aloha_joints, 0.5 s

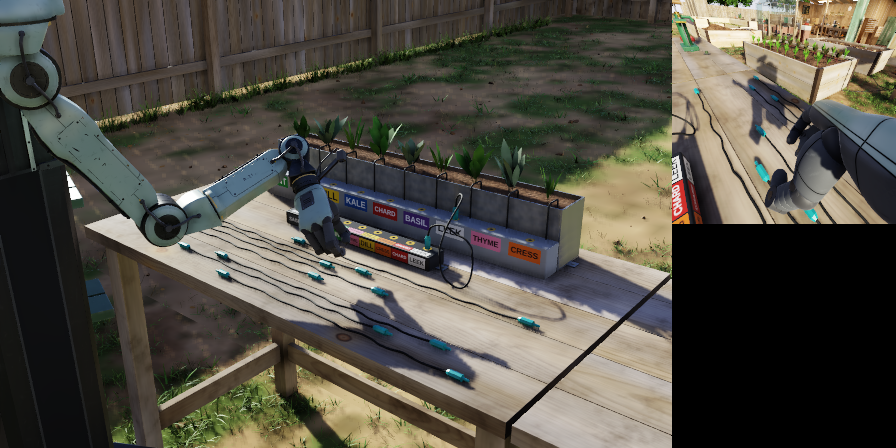R joints -71 27 86 -50 -107 119, 441 492 61, 43 28 -86, 56 -83 0, 28, tips 22 23 129, 22 89 130, 8 52 89, -14 48 80. Torso joints 640. Base. Camera 1475 -635 760, -63 67 -38, 73 68 -3
[-1.238, 0.476, 1.493, -0.871, -1.874, 2.085, 0.25, 0.022, 0.023, 0.129, 0.022, 0.089, 0.130, 0.008, 0.052, 0.089, -0.014, 0.048, 0.080, 0.640, 0.000, 0.000, 0.000]

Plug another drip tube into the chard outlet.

[-1.246, 0.487, 1.410, -0.854, -1.827, 2.143, 0.25, 0.022, 0.023, 0.128, 0.022, 0.089, 0.130, 0.008, 0.052, 0.089, -0.014, 0.048, 0.080, 0.640, 0.000, 0.000, 0.000]
